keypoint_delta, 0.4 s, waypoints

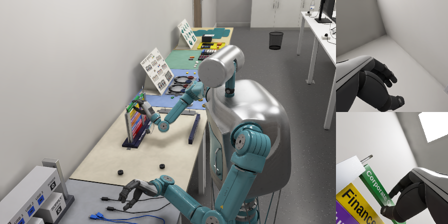R -248 782 1592, -82 -2 57, 1 -100 -1, 12, tips 15 28 124, 15 64 126, 7 45 63. L -206 785 801, -60 17 -78, 11 98 13, 32, tips 14 -23 125, 21 -70 125, 4 -70 125. Base. Camera 1005, -3 47 88, 100 6 0

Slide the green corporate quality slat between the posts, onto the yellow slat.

R500503500500489500500513501t501500500i500499500m500500500 L500500500500505501499496500t500500500i500500500m500500500 B500500500
